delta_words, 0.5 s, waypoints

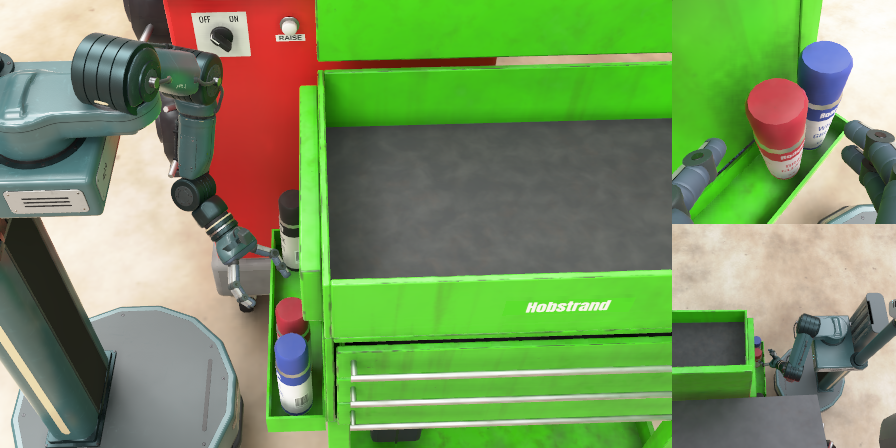R -140 1159 812, 59 57 -57, -69 -1 -72, 78, tips 0 -47 122, 10 46 123, -10 46 123. Camera 1856, -1 77 64, 100 1 0

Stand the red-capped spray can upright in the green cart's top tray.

R right 37 down 43 near 29 tipaway 0 open 1t500499499i500500500m500500500
